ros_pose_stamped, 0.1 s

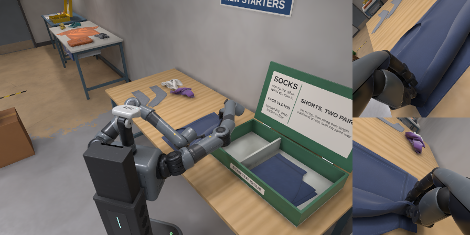R 753 -358 37, 17 15 -98, 75 62 22, 0, tips 15 44 121, 25 59 125, 6 59 125, -13 53 121. L 360 -186 53, 0 0 -100, -77 -64 0, 0, tips 17 -46 120, 25 -59 124, 6 -58 124, -13 -52 121. Base. Camera -734 -531 1076, 78 28 -56, 29 -95 -6
right_pose: {position: {x: 0.7526, y: -0.3578, z: 0.0370}, orientation: {x: 0.425, y: 0.898, z: 0.102, w: 0.044}}
right_gripper: {position: 0.0000}
right_thumb: {thumb_x: 0.0153, thumb_y: 0.0436, thumb_z: 0.1212}
right_index: {index_x: 0.0246, index_y: 0.0593, index_z: 0.1249}
right_middle: {middle_x: 0.0056, middle_y: 0.0592, middle_z: 0.1247}
right_ring: {ring_x: -0.0131, ring_y: 0.0526, ring_z: 0.1215}
left_pose: {position: {x: 0.3604, y: -0.1858, z: 0.0531}, orientation: {x: 0.906, y: -0.423, z: 0.000, w: 0.001}}
left_gripper: {position: 0.0000}
left_thumb: {thumb_x: 0.0166, thumb_y: -0.0460, thumb_z: 0.1202}
left_index: {index_x: 0.0246, index_y: -0.0590, index_z: 0.1243}
left_middle: {middle_x: 0.0056, middle_y: -0.0579, middle_z: 0.1242}
left_ring: {ring_x: -0.0131, ring_y: -0.0525, ring_z: 0.1212}
base: {forward: 0.0000, left: 0.0000, turn_left: 0.000}

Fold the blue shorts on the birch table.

right_pose: {position: {x: 0.7518, y: -0.3576, z: 0.0337}, orientation: {x: 0.425, y: 0.898, z: 0.102, w: 0.044}}
right_thumb: {thumb_x: 0.0221, thumb_y: 0.0760, thumb_z: 0.1021}
right_index: {index_x: 0.0227, index_y: 0.0348, index_z: 0.1136}
right_middle: {middle_x: 0.0056, middle_y: 0.0459, middle_z: 0.1183}
right_ring: {ring_x: -0.0131, ring_y: 0.0522, ring_z: 0.1213}
left_pose: {position: {x: 0.3597, y: -0.1856, z: 0.0490}, orientation: {x: 0.906, y: -0.423, z: 0.000, w: 0.002}}
left_thumb: {thumb_x: 0.0226, thumb_y: -0.0757, thumb_z: 0.1023}
left_index: {index_x: 0.0226, index_y: -0.0359, index_z: 0.1133}
left_middle: {middle_x: 0.0056, middle_y: -0.0463, middle_z: 0.1188}
left_ring: {ring_x: -0.0131, ring_y: -0.0524, ring_z: 0.1212}
